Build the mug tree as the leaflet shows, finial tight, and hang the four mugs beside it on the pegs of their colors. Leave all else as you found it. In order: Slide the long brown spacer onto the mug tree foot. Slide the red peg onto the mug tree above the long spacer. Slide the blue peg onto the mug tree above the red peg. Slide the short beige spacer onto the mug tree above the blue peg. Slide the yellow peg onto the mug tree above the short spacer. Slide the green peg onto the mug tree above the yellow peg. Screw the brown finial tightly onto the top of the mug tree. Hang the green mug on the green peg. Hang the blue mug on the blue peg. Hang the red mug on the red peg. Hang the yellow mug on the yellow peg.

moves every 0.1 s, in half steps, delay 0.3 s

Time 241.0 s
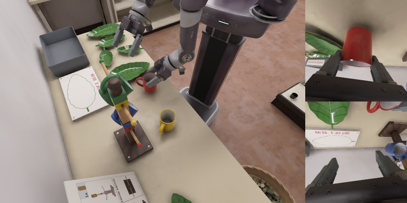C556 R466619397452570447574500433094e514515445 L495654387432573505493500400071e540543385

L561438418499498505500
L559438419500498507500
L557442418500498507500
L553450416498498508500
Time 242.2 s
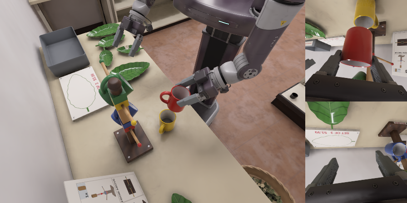C556 R466619397452570447574500433094e514515445 L522624336419559501496496400071e577523347

L494506397492492526500
L481506407491492528500
L467506420490492531500
L456504436489492532500
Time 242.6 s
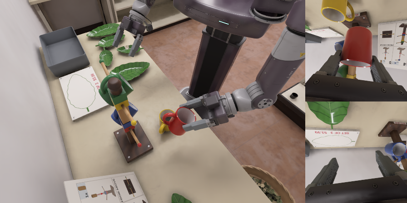C556 R466619397452570447574500433094e514515445 L523626313411545496500492400071e584535337

L442502448490492534500
L432498463490492534500
L429498474489492532500
L444498484490492527500
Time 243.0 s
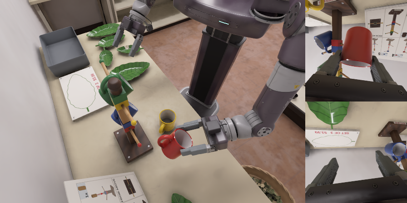C556 R466619397452570447574500433094e514515445 L515628294403521489508485401071e583557331

L465498492494494517500
L484496500496496509500
hold
L499496503
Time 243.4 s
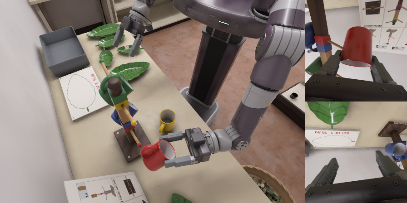C556 R466619397452570447574500433094e514515445 L504628288401502484515481403071e578570333

hold
L499496503
L495500507499500503500
L489504513
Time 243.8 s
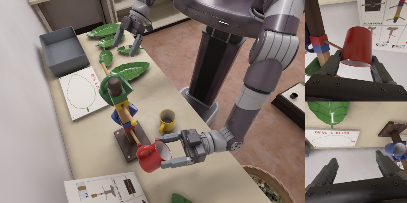C556 R466619397452570447574500433094e514515445 L502628288402498482518481404071e577573334

L484508521499502503500
L480512530499502503500
L481514534
L482514536
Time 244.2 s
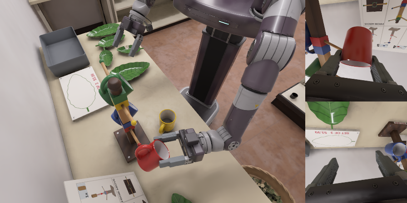C556 R466619397452570447574500433094e514515445 L500629289402497482518481404071e576574335

L483514535
L483514531
L487514526
L490514522
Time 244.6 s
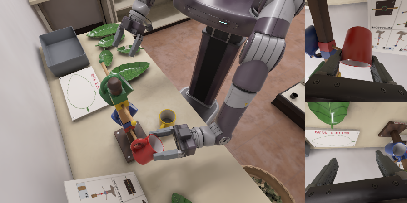C556 R466619397452570447574500433094e514515445 L496633296402497483517481403071e572576337

L493512516
L496506509
L499500505
L500498504
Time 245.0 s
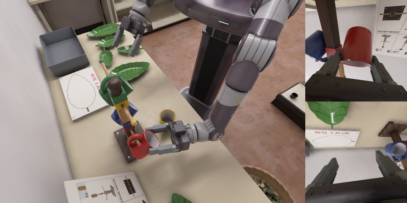C556 R466619397452570447574500433094e514515445 L493637301401497483517481403071e570579340

hold
L502498503498500501523
hold
L501498502500500500500
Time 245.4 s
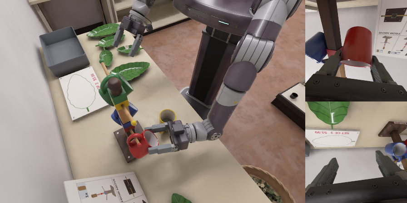C556 R466619397452570447574500433094e514515445 L492637301401497483517481403071e569580340

L501498502
hold
hold
hold
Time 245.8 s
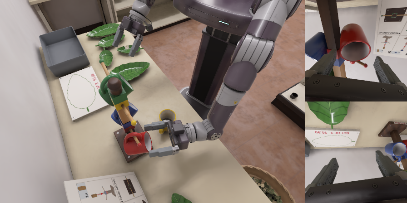C556 R466619397452570447574500433094e514515445 L492637301401496483517480403094e569580340

hold
hold
hold
hold
